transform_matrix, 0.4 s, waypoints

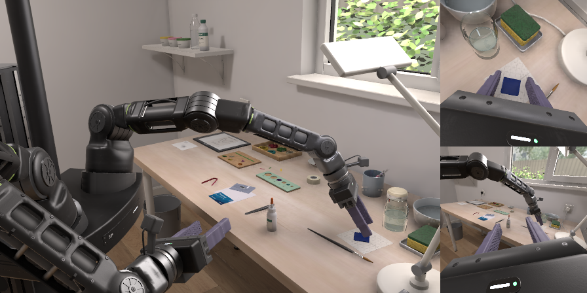R 463 -191 231, 26 96 -8, 92 -22 31, 58. L 810 204 40, 52 -7 -85, -14 -99 0, 58. Camera 653 -858 636, -22 92 -33, 97 23 -3
right matrix: -0.282 0.925 0.255 0.463 0.158 -0.218 0.963 -0.191 0.946 0.312 -0.085 0.231; gripper: 0.058
left matrix: 0.845 -0.142 0.516 0.810 -0.122 -0.990 -0.072 0.204 0.521 -0.003 -0.854 0.040; gripper: 0.058

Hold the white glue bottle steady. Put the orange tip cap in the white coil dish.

right matrix: -0.136 0.940 0.314 0.478 0.241 -0.276 0.931 -0.085 0.961 0.202 -0.189 0.179
left matrix: 0.794 -0.214 0.569 0.753 -0.169 -0.977 -0.131 0.207 0.584 0.008 -0.812 0.107
